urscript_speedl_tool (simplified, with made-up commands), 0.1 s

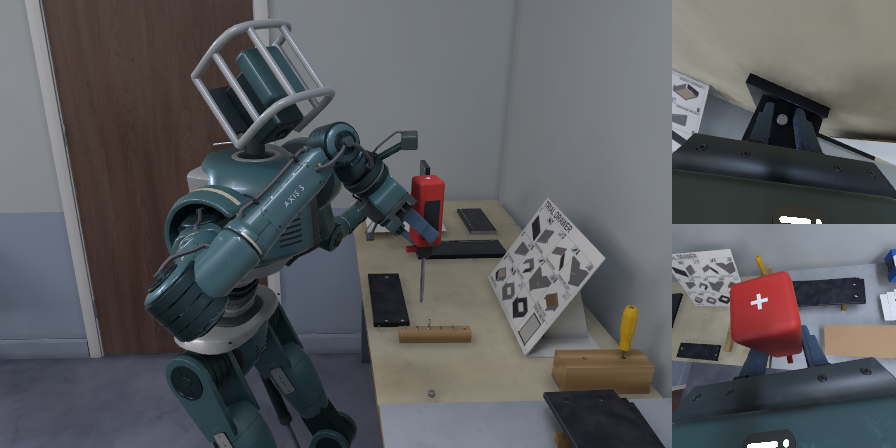R 138 356 888, 69 70 18, 25 0 -97, 42. L 261 791 1852, 77 63 -10, -4 20 98, 28. Base. Camera 829, 0 36 93, 100 1 0

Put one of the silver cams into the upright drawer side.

right: speedl(in_tool([0.000, 0.000, 0.000, 0.00, 0.00, 0.00]), a=5)
right: rq_move(181)
left: speedl(in_tool([0.037, -0.011, -0.103, 0.00, 0.00, 0.00]), a=5)
left: rq_move(189)
set_base([0.000, 0.000, 0.00])
